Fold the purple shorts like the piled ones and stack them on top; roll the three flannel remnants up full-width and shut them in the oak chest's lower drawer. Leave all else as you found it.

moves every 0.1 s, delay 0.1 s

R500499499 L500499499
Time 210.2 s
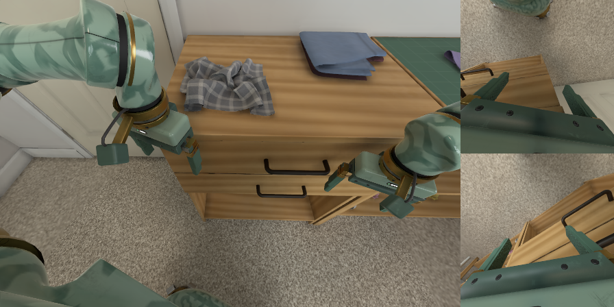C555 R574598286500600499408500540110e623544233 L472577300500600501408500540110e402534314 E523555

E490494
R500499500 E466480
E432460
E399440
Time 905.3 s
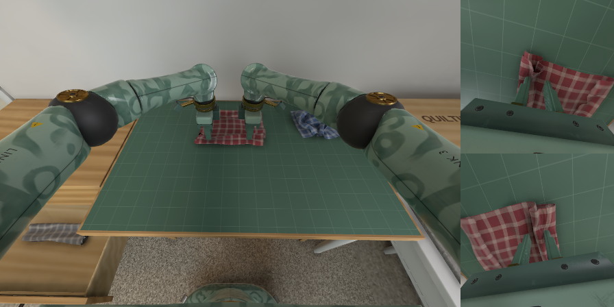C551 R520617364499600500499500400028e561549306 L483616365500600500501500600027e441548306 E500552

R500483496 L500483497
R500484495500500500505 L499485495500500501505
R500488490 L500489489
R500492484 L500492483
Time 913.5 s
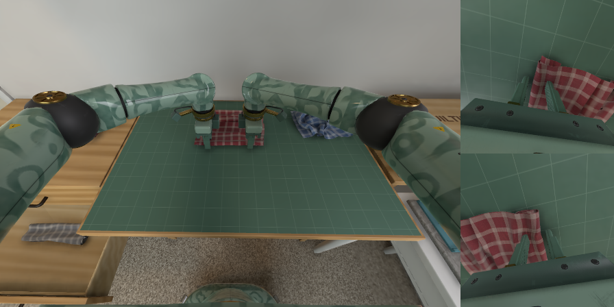C551 R520620356500600500499500400034e570550305 L482619356500600500501500600034e433548306 E500552

hold
hold
R500501500499500500493 L500503499500500500493
hold
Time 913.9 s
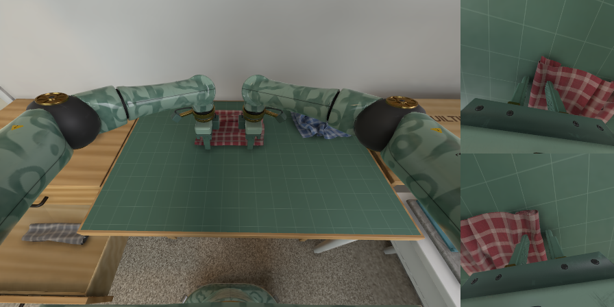C551 R520620356500600501499501400034e570550305 L482619357500600501501499600034e433549306 E500552

hold
hold
R500502499500500500492 L500503499499500500493
hold
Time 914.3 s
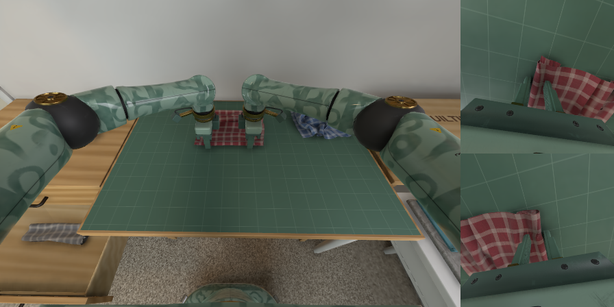C551 R520620356500600500499500400020e570550305 L482619357500600501501499600021e432548306 E500552

L500503498499500500497
hold
R500501499499500500490 L500503498499500500492
R500501499499500500490
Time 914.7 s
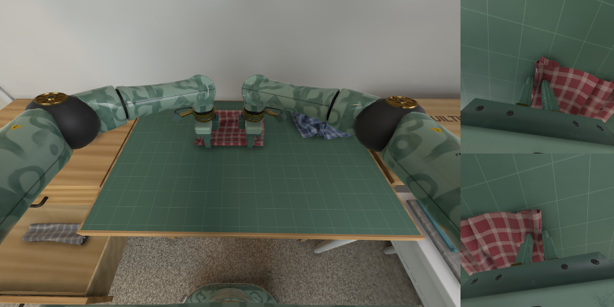C551 R520620356500600501499501400012e570550305 L482619357500600501501499600012e432549306 E500552

hold
hold
R500502500500500500495 L499503500499500500494
R500502500500500500495 L499503500499500500494
hold
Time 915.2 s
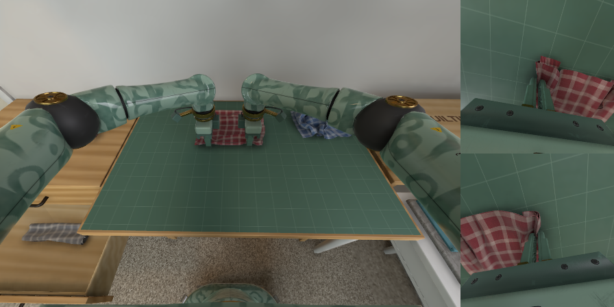C551 R519619356500600501499501400005e570550306 L482619357500600501501499600005e432548307 E500552

hold
hold
R502505500499500500490 L499506500500500501490
hold
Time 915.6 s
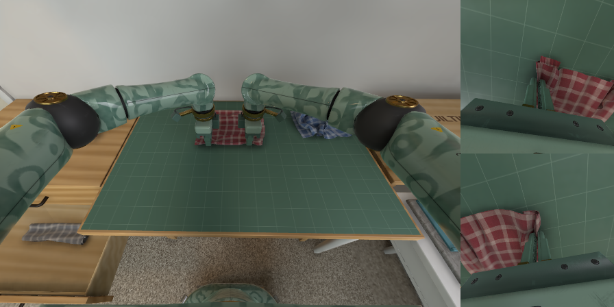C551 R519619357500600501499501400003e570550306 L482618357500600501501499600004e433548306 E500552

hold
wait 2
R502498496 L499500496
R502490494 L499492493e494490500
R501483493 L499485491
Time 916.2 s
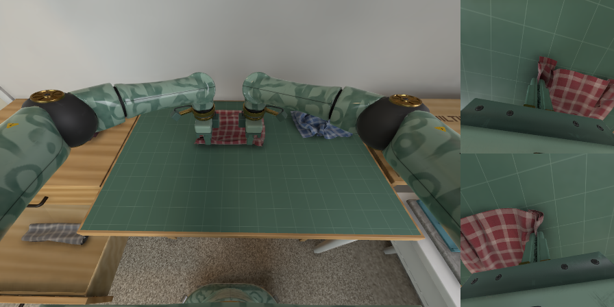C551 R520618355499600500499500400003e571549305 L482617356500600501501499600003e432547306 E500552

R501478493 L499478492
R501478493 L499478493
R501481494e506484500 L499481494
R501488496e503489501 L499488496
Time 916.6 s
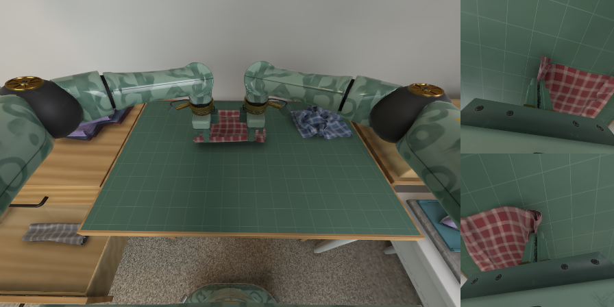C551 R520610353500600500500500400003e574545305 L482610353500600501501499600003e429542306 E500552

R500495498
hold
hold
hold
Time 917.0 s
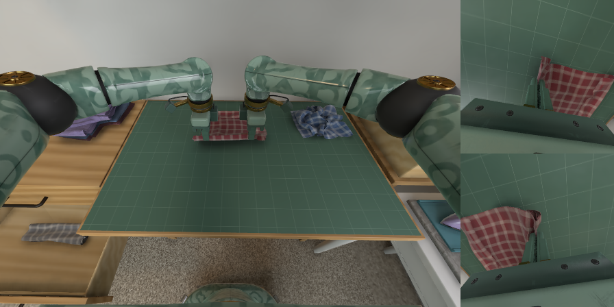C551 R520608352500600500499500400003e575542305 L482608352500600500501500600003e428540306 E500552

hold
hold
hold
R500488487 L500488487500499500500
R500477475 L500477475
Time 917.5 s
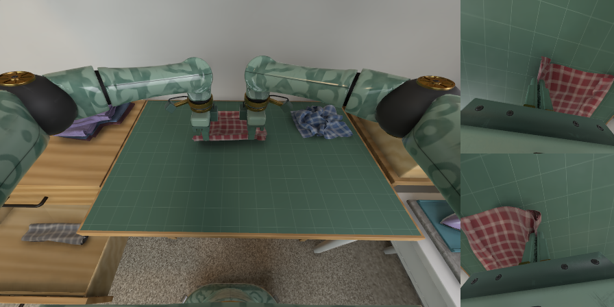C551 R520608352500600500499500400003e575542305 L482607352500600500501500600003e428540306 E500552

R500471468 L499471468
R500472468 L499472468
R500472469 L500472469
R501472470 L500472470
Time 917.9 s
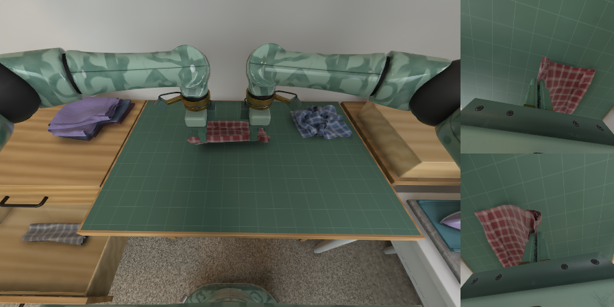C551 R520596340500600501499501400003e582534304 L482596340500600501501499600003e420532304 E500552

R501473471500500500500 L500473471
R500474473501500500500 L499475473500500500500
R500476475501500499500 L499476474501500500500
R500476475501500499500 L499476475
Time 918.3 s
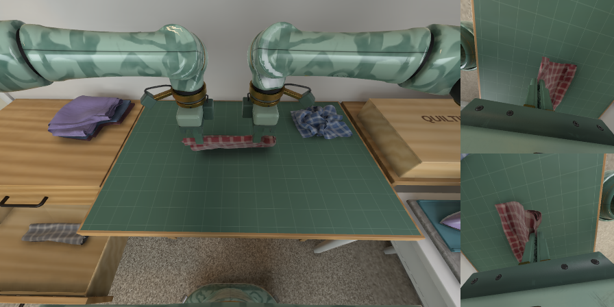C551 R520585329499600502499502400003e588525301 L482585329500600502501498600003e415524301 E500552

R500476474502500500500 L500475475501500501500
R500475475502500500500 L500475475502500501500
R500475475 L500476475
R500476475501500499500 L499476475501500500500
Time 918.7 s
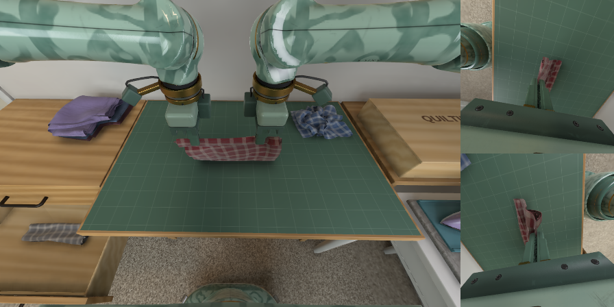C551 R520575319500600505499505400003e590517299 L482575319500600505501495600003e412515298 E500552

R500476475502500500500 L499476476502500500500
R500476475502500500500 L500476476
R500477476502500500500 L500478476502500500500
R500479477502500499500 L500479477503500500500
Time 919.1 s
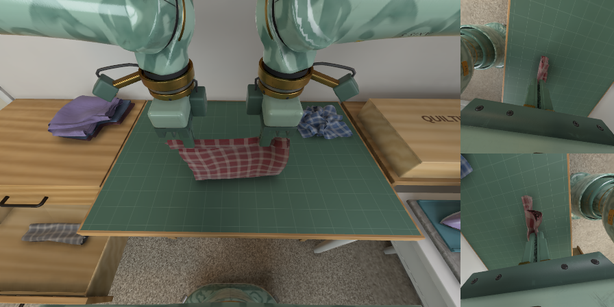C551 R520565308500600508499508400003e592508295 L482565309500600507501493600003e410506294 E500552

R500480477503500499500 L500480478503500500500
R500480477503500500500 L500480478503500501500
R500480478503500500500 L500480478503500500500
R500482479503500500500 L500481479502500500500
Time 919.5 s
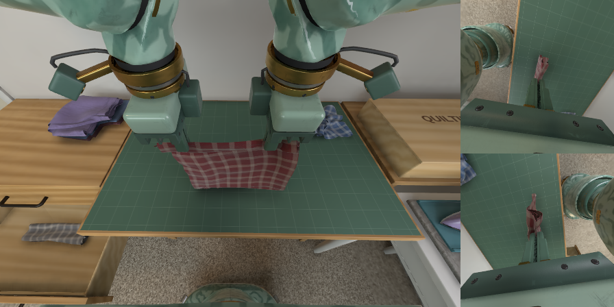C551 R520557299500599512499512401003e592499290 L482557299500599512501488599003e410498289 E500552

R500488486 L499488486501500500500
hold
hold
R500500501
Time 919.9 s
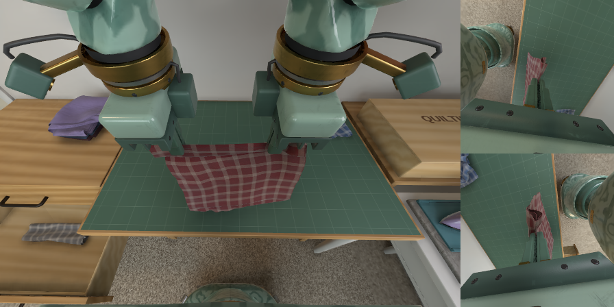C551 R520553295500599514499514401003e593495287 L481553295500599514501486599003e409494285 E500552

hold
hold
hold
hold
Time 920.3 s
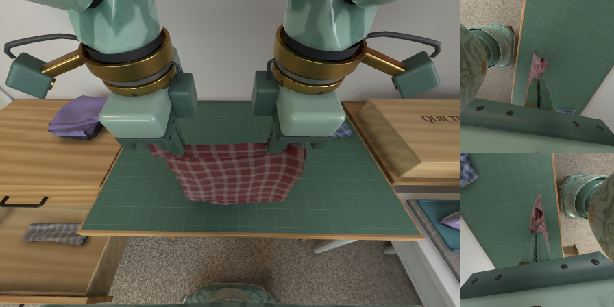C551 R520553295500599514499514401003e592495287 L481553295500599514501486599003e409494286 E500552

hold
hold
hold
hold
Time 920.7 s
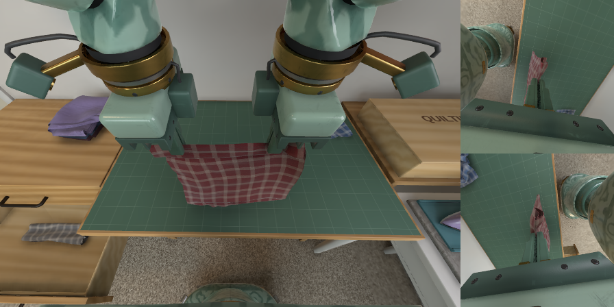C551 R520553295500599514499514401003e592495287 L481553295500599514501486599003e409494285 E500552

hold
hold
hold
hold
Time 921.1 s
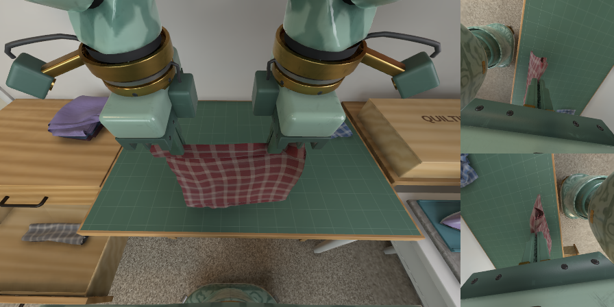C551 R520553295500599514499514401003e592495287 L481553295500599514501486599003e409494285 E500552

hold
hold
hold
hold
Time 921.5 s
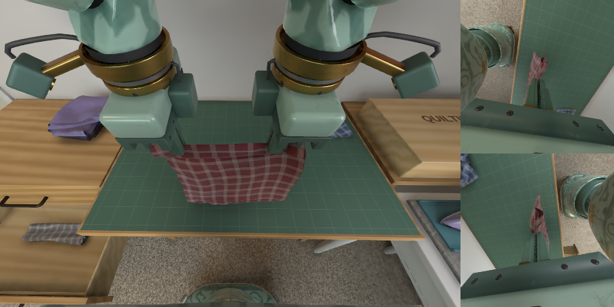C551 R520553295500599514499514401003e592495287 L481553295500599514501486599003e409494285 E500552

hold
hold
hold
hold
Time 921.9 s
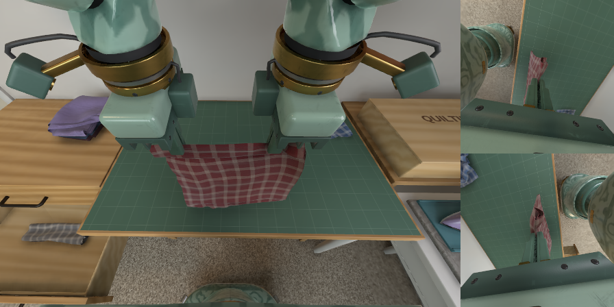C551 R520553295500599514499514401003e592495287 L481553295500599514501486599003e409494285 E500552

R500505512499500500500 L500505512
R500510524498500500500 L500510524499500500500
R501513531498500499500 L500513531497500500500
R501513531498500500500 L500513531
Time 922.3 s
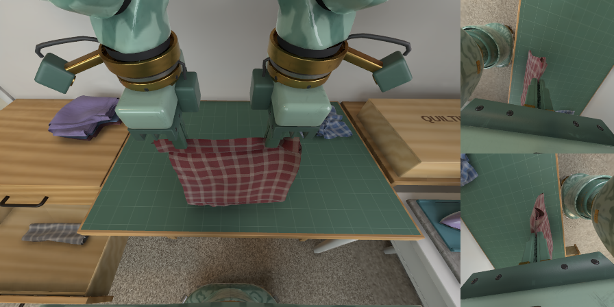C551 R520556301500599512499512401003e592498289 L482555301500599512501488599003e409496288 E500552

R500515531 L500515531499500500500
R500517534499500500500 L500517533499500500500
R501519536498500499500 L500520536498500500500
R501520536498500500500 L500520536498500500500
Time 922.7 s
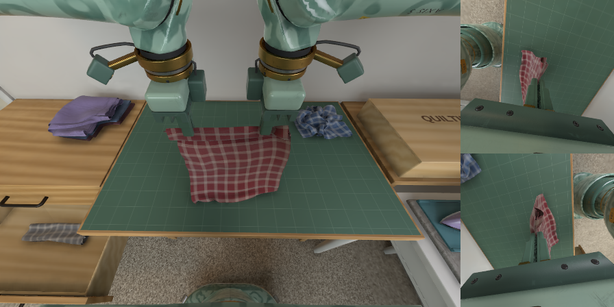C551 R520563315500600508499508400003e591505294 L482562315500600508501492600003e411504293 E500552

R500522531 L500522530
R500525526500500500500 L500524526500500500500
R500526523 L500526524
R500526524500500500500 L500527524500500500500
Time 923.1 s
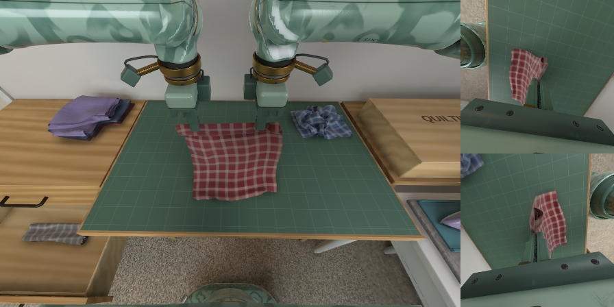C551 R520573327500600506499506400003e588514298 L482572328500600506501494600003e414513298 E500552

R501526524499500500500 L500526523499500500500
R501527524 L500526523
R500526524500500500500 L500526524
R500526524500500500500 L500526524500500500500
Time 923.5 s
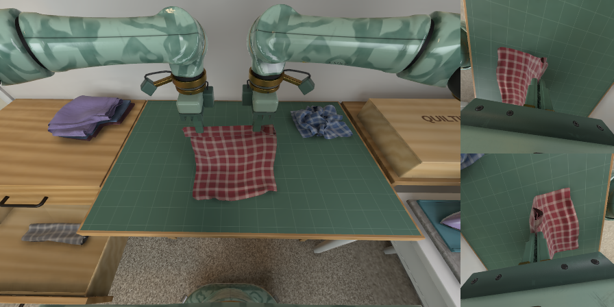C551 R520584337500600504499504400003e585523302 L482583337500600504501496600003e417522302 E500552

R500526522501500500500 L500526522501500500500
R501526520502500500500 L500526520502500500500
R500526519503500500500 L500526519503500501500
R500526519 L500526519503500500500
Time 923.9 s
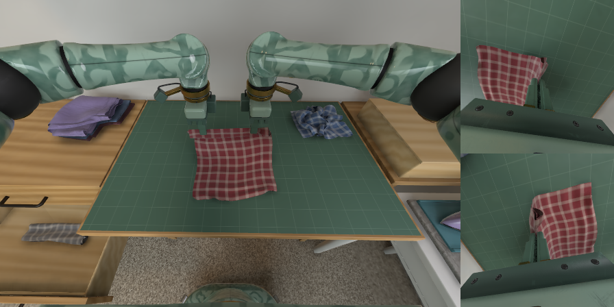C551 R520595346500600504499504400003e581532304 L482595346500600504501496600003e421531304 E500552

R500527519503500500500 L500526519503500500500
R501527519 L500526520503500500500
R501526519503500500500 L500526519
R501524519 L500524518502500500500
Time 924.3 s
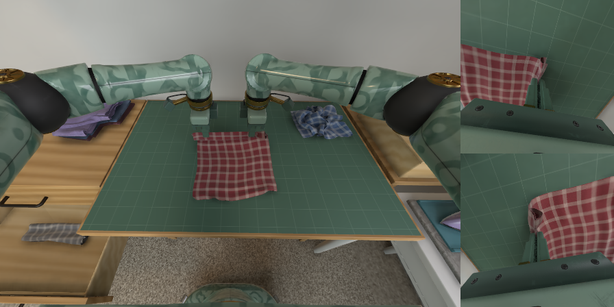C551 R520607354500600507500507400003e577541305 L482606355500600507501493600003e426539305 E500552

R500515512 L500515511502500500500
R500505504
L500499500
hold
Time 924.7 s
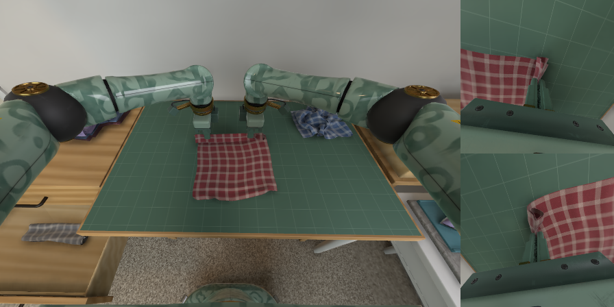C551 R520612358500600508500508400003e573545305 L482612358500600508501492600003e429544306 E500552

hold
R501500499507501499500 L500500498507500500500
R501500497514501499500 L500500496513500500500
R501500495517500500500 L500500493516500500500e480494496
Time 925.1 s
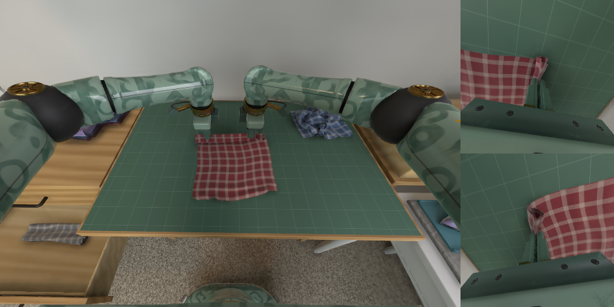C551 R520613358500599515499515401003e575545305 L482612358500599515501485599003e428544305 E500552

R501500495516500500500 L500501493516500500500
R502501495516500499500 L501501494516500500500
R501501495516500499500 L501501494516500500500
R501501494515500500500 L500501493515500500500
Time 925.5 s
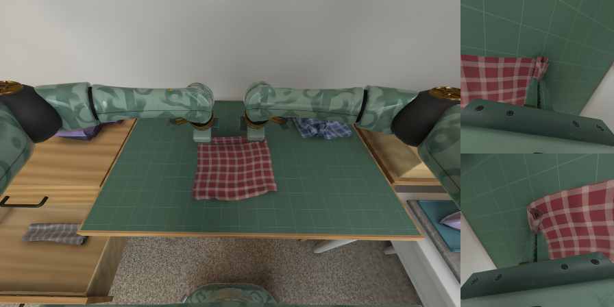C551 R521613356501593537499537407003e583545303 L483613356500593537501463593003e421543304 E500552

R502502494514500500500 L501502493514500500500
R502502494514500500500 L501502494514500500500
R502502494514500499500 L501502494514500500500
R501502494514500499500 L501502493513500500500
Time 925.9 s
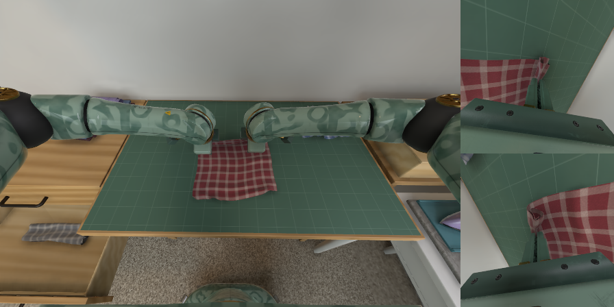C551 R521614354500583555499555417003e587547302 L483613354500583556501444583003e417545303 E500552

R501502494514500499500 L500502493514500500500
R502504494514501500500e502510498 L500504494514500500500
R502505495515501500500 L501505495515500500500
R502506495516500499500 L501506494516500501500e504516498
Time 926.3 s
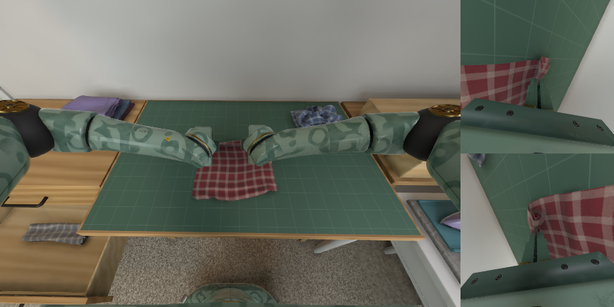C551 R521615352500570571499571430003e589551301 L483615351501570571500429570003e416549302 E500552

R502505495515500499500 L501505494515500501500
R502503496510500500500 L501502496510500500500
L500501498
hold
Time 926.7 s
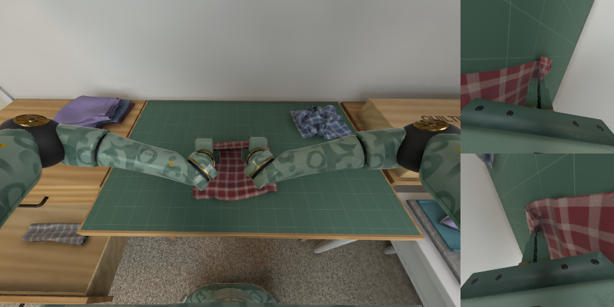C551 R522617350500557582500582443003e589557299 L484616350501557582500418557003e417556301 E500552

hold
R500497501500501500510 L499498501500500500510
R500496502500501500515 L499496502500500500515
R500495503 L500495503
R500495503500500500508 L500497502499500500509
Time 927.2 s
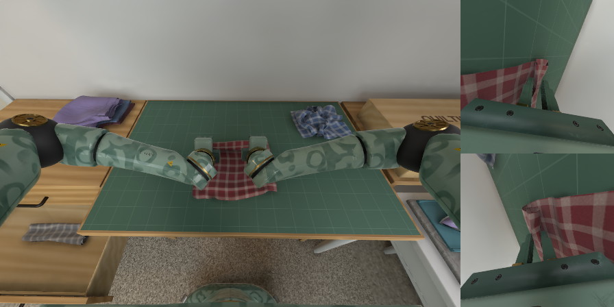C551 R522617351501557582499582443018e589557299 L484616350501557582500418557017e417555301 E500552

R500495503 L500495503
R500496501 L500497501
R500496495499500500500 L500496496499500500500
R500496489498500500500 L500496489498500500500
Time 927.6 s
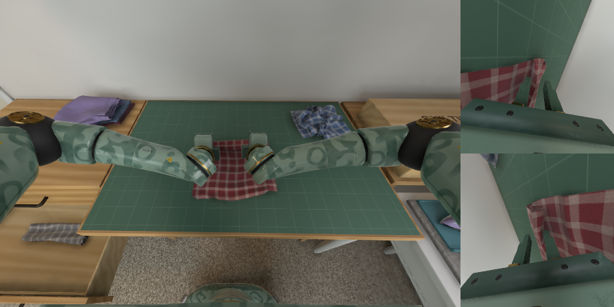C551 R522615352501557582499582443026e589556299 L484614351501557582500418557027e417554301 E500552

R500497486497500500500 L500496485498500500500
R499497486496500500503 L500497486497500500503
R499494489491500500500 L500494489491500501500
R500489492485500500503 L500489492485499501503
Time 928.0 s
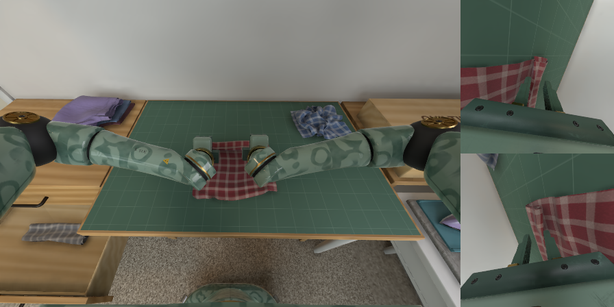C551 R522614347501560580499580440029e590556299 L484613346501560580500420560029e415554301 E500552

R500486493481500500500e503474504 L500486494481499500500
R500486493481500500503e502474504 L500487494481500500500
R499489493483500500500e500480503 L499490493483500500500
R500494492485500500503 L498494493485500500505
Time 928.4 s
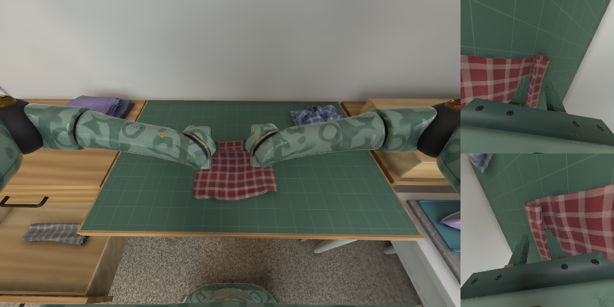C551 R522609344501578563499563422035e591547300 L483608344500578563501437578032e414546302 E500552

R501496491486500501500 L498495493486500500500
R502497492487500501500 L498496493487500500503
R502496492487500500500 L498496493487500500500
R501496492487500500500 L498496493487500500500
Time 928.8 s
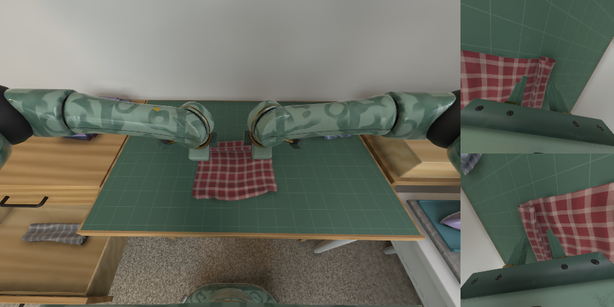C551 R522607340500589546499546411038e592543301 L483606341500589546501454589040e413541302 E500552

R500497495492500500500 L498497495492500500500
R500499498497500500503 L500498498497500500500
hold
hold
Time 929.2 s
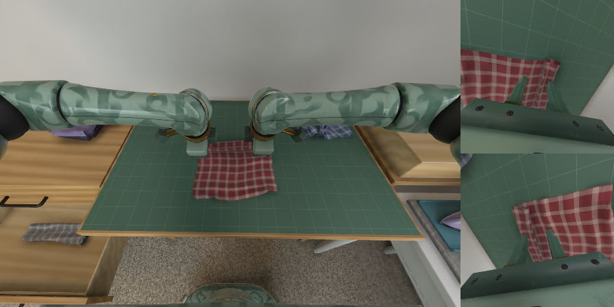C551 R523606338500594534499534406040e592541301 L482605339500594534501466594040e413539302 E500552

hold
hold
R501502485495500500500 L501502484495500500500
R503504471490500500500 L502504468490500500500
R504504465488500500500 L503504460488500500500
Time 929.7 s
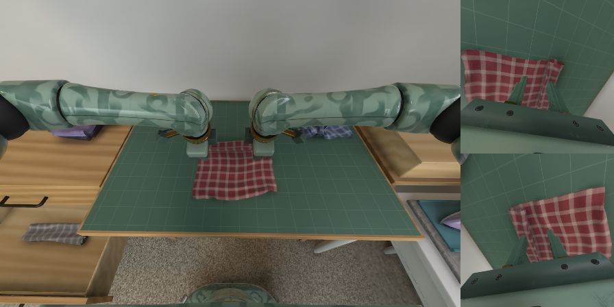C551 R523607335500595530499530405041e592540300 L483606335500595530501470595040e413539302 E500552

R504504465488500500500 L503504460488500500500
R504504465488500500500 L503505461488500500500
R504504464488500500500 L503504460488500501500
R503504464488500500500 L503504460488500501500
